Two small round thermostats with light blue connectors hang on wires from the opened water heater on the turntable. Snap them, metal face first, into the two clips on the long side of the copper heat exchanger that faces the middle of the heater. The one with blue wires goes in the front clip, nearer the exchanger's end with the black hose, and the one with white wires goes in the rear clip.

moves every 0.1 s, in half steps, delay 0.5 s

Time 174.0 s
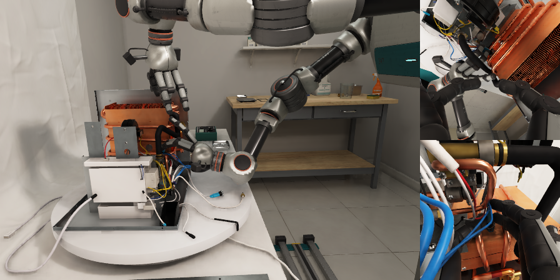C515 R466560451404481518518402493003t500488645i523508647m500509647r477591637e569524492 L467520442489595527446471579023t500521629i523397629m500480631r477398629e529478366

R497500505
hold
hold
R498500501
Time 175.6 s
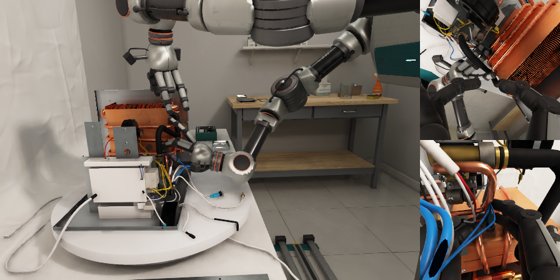C515 R465560451403481517518402492003t500488645i523508647m500509647r477591637e569524492 L467520442489595527446471579023t500521629i523397629m500480631r477398629e529478366

R494500500498504501500
hold
R496502498498502501500
hold
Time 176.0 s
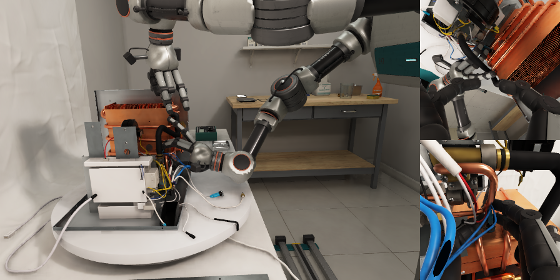C515 R465560450403481515517402491003t500489645i523508647m500510647r477591637e569524492 L467519442489596527446471579023t500521629i523397629m500480631r477398629e529478366

hold
hold
R499502498
hold
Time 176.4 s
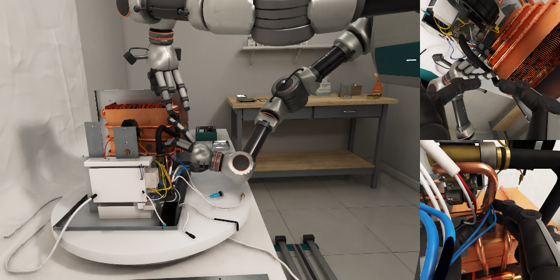C515 R465560451403481518517402491003t500489645i523508647m500510647r477591637e569524491 L467519442489596527446471579023t500521629i523397629m500480631r477398629e529478366

R500502497500500500500
R502502499
R502502499500502500500
R504502499
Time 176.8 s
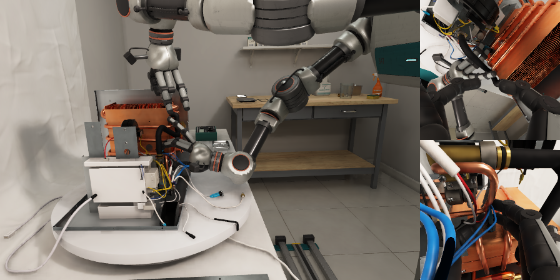C515 R465560451403482518517402492003t500489645i523508647m500510647r477591637e569524490 L467519442489596527446471579023t500521629i523397629m500480631r477398629e529478366

hold
R504500502
R503500503502502499500
hold
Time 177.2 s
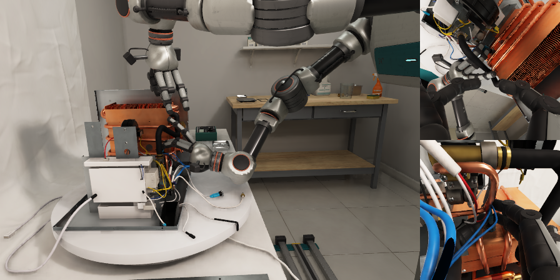C515 R465560451403482518517402491003t500489645i523508647m500510647r477591637e569524491 L467520442489596527446471579023t500521629i523397629m500480631r477398629e529478366

R498502504502504499500
hold
hold
R500500506
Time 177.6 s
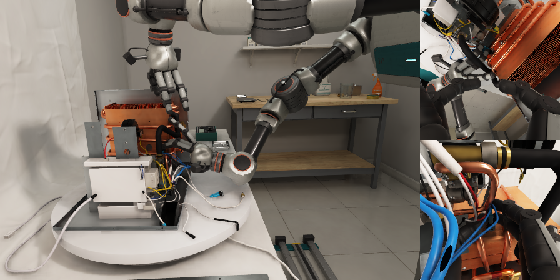C515 R466560451403482519517402491003t500489645i523509647m500510647r477591637e569525491 L467520442489596527446471579023t500521629i523397629m500480631r477398629e529478366

hold
R497500505
hold
hold
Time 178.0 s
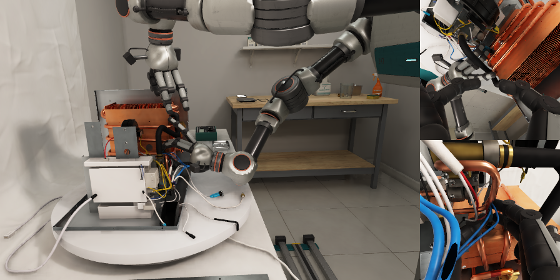C515 R466560451404483521516402490003t500489645i523509647m500510648r477591637e569525491 L467520442489595527446471579023t500521629i523397629m500480631r477398629e529478366

R498500507
hold
R497500505
R495500507
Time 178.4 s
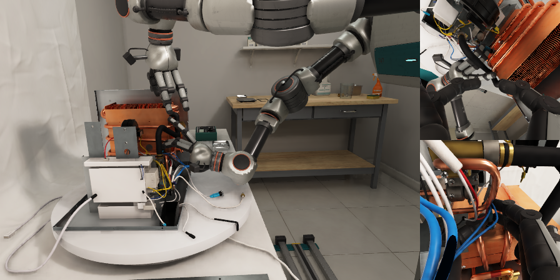C515 R466560451404483521515402490003t500489644i523509647m500510647r477591637e569525491 L467520442489595527446471579023t500521629i523397629m500480631r477398629e529478366

hold
hold
R498500504
hold
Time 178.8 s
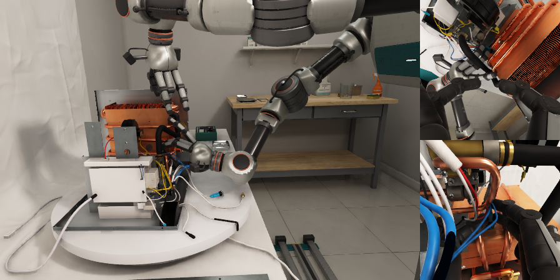C515 R465560451404483521515402490003t500489644i523509647m500510647r477591637e569525491 L467520442489595527446471579023t500521629i523397629m500480631r477398629e529478366

R500500503498500501500
R500500500497500503500
hold
R500500500498500501500
R502500499497500503500
R502500499496502501500
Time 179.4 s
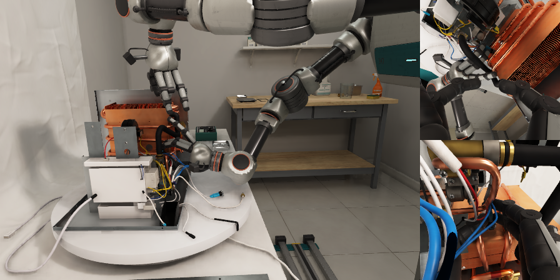C515 R465560451404483521515402490003t500490644i523509647m500510647r477591637e569525491 L467520442489595527446471579023t500521629i523397629m500480631r477398629e529478366

R500500497496502501500
R502500496497504503500
hold
hold
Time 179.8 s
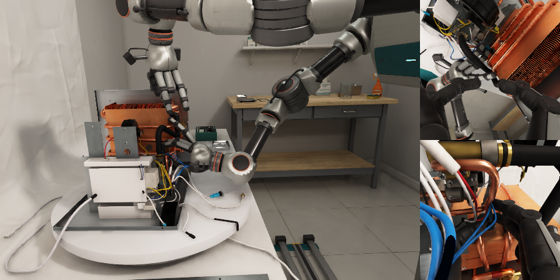C515 R465560451404482521517402492003t500489644i523508647m500510647r477591637e569525490 L467520442489595527446471579023t500521629i523397629m500480631r477398629e529478366

hold
R500500500
hold
hold
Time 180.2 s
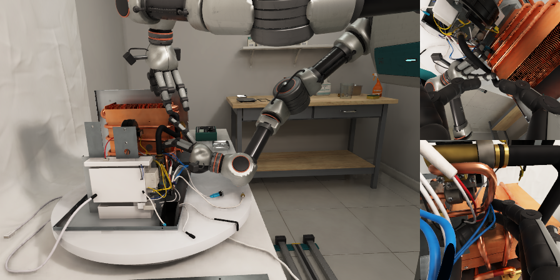C515 R466560451405481523518402494003t500489645i523508647m500510647r477591637e570526488 L467520442489596527446471579023t500521629i523397629m500480631r477398629e529478366

hold
R502500499
hold
R502500499500502500500
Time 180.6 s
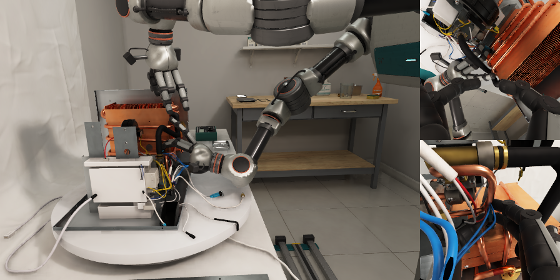C515 R466560451405481524518402494003t500489645i523508647m500510647r477591637e570526487 L467520442489596527446471579023t500521629i523397629m500480631r477398629e529478366

R500500500
R500500500500504500500
hold
R498502501498502501500
R500502503500502503500
R500500503501502502500
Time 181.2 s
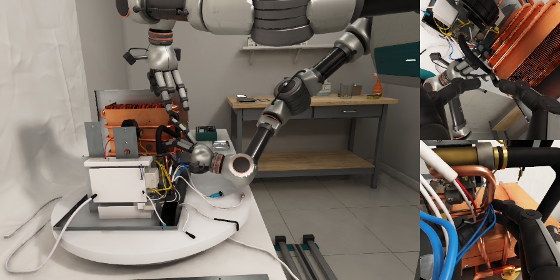C515 R466560450405481524518402494003t500489645i523508647m500510647r477591637e570526487 L467520442489596527446471579023t500521629i523397629m500480631r477398629e529478366

hold
R500500500500502500500
hold
hold
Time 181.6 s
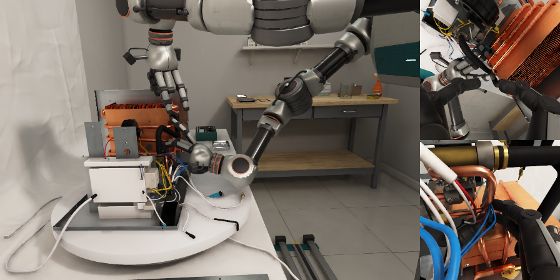C515 R466560451406480526519402494003t500489645i523508647m500510647r477591637e571526485 L467520442489596527446471579023t500521629i523397629m500480631r477398629e529478366

hold
hold
R501500502500502500500
R503500500500502503500
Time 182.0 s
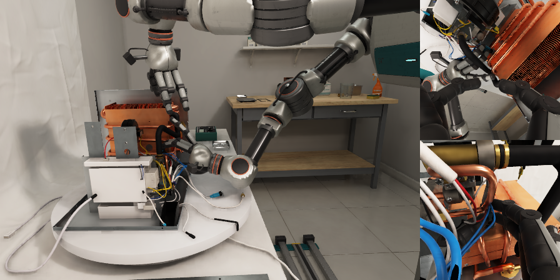C515 R466560451406480527519402494003t500489645i523508647m500510647r477591637e571527484 L467520442489596527446471579023t500521629i523397629m500480631r477398629e529478366

R501502502500502503500
hold
R501500502500502500500
R501500504
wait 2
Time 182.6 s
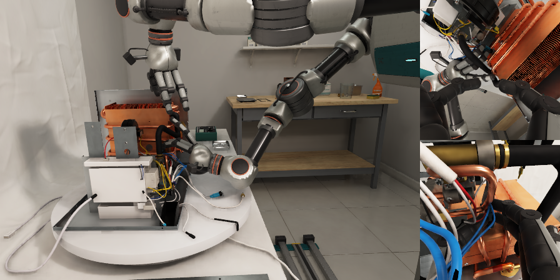C515 R466560451406479528520402493003t500489645i523508647m500510647r477591637e572527483 L467520442489596527446471579023t500521629i523397629m500480631r477398629e529478366

hold
R500502503i500499499m500496498r500501500
Rt500499500i500502500m500499499r500505497
Rt500496500i500505500m500503499r500509494
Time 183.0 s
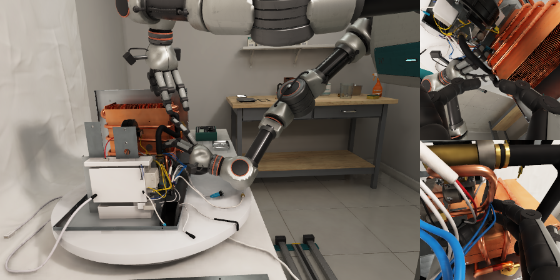C515 R466560451407479529520402493003t500489645i523508647m500510647r477591637e572527482 L467520442489596527446471579023t500521629i523397629m500480631r477398629e529478366

Rt500495500i500505500m500503499r500509492
Rt500495500i500505500m500503499r500507494
Ri500503500
Rt500497501i500501500m500501500
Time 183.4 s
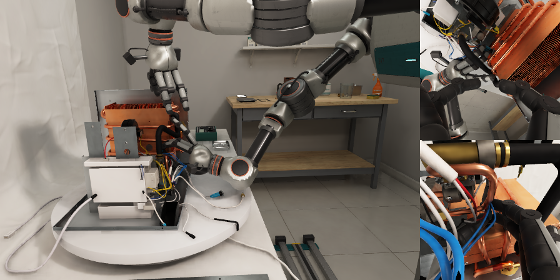C515 R466560451407479529520402493003t500489645i523508647m500510647r477592637e572527482 L467520442489595527446471579023t500521629i523397629m500480631r477398629e529478366

Rt500497501
hold
Rt500497501
hold
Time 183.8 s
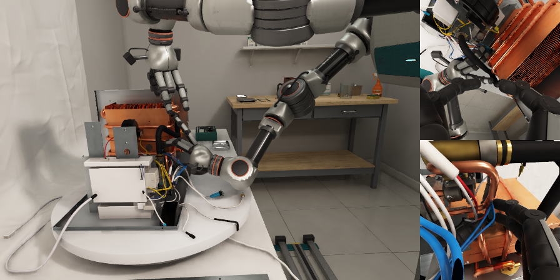C515 R466560452407479529520402493009t500486644i523513647m500513646r477601631e572527482 L467520442489596527446471579023t500521629i523397629m500480631r477398629e529478366

hold
R499500498503496497500
R499500498503490495500t500497501
R497500500505486493500
R496498498505486493500
R493496498505488493500t500501500
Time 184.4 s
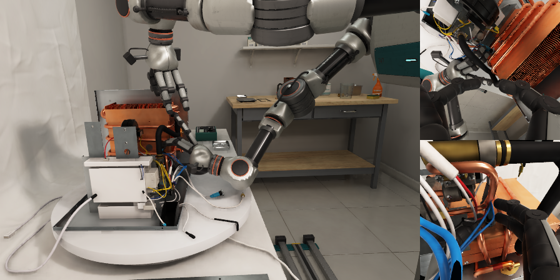C515 R466560452407479529520402493012t500485645i523514647m500514646r477603629e572527483 L467520442489596527446471579023t500521629i523397629m500480631r477398629e529478366

R494498500503490492500e485480529
R493500501502492493500
R493500501502496496500
R494498502
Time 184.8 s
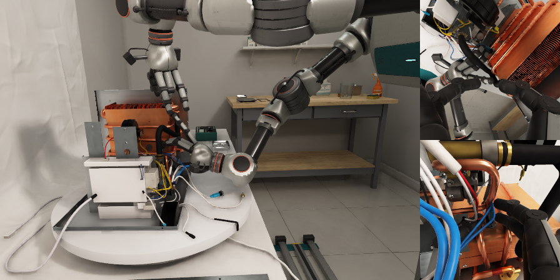C515 R466560451404481522517402492014t500483645i523514647m500514646r477603629e570526489 L467520442489595527446471579023t500521629i523397629m500480631r477398629e529478366

Rt500501500
hold
hold
Rt500506500i500495500m500496501
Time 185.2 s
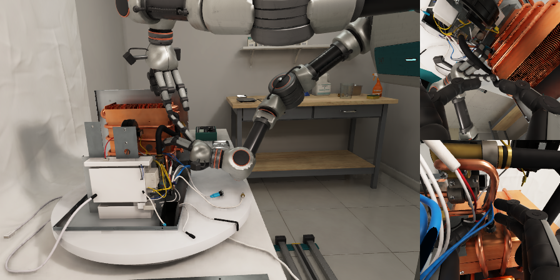C515 R464560451402486514512401490013t500483645i523514647m500514646r477603629e567522495 L467520442489595527446471579023t500521629i523397629m500480631r477398629e529478366

hold
Rt500506500i500495500m500495500
Rt500501500i500494500m500494500
Rt500500499m500499499
Rt500504498i500499499m500497499r500499501
Rt500507498i500497498m500496498r500496504
